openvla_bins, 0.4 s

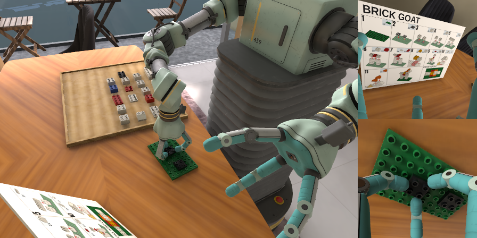R -31 106 787, -2 77 64, 55 54 -63, 31, tips 0 -22 132, 22 11 133, -21 11 133. L 88 102 343, -84 53 -8, -50 -83 -23, 142, tips 0 82 147, 71 -41 147, -71 -41 147. Base. Camera 1345, 4 -76 -65

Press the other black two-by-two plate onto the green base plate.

128 128 129 128 128 128 73 128 123 129 140 132 132 116 130 132 128 128 128 128 128 128 255 128 128 128 128 128 128 128 128 128 128 128 128
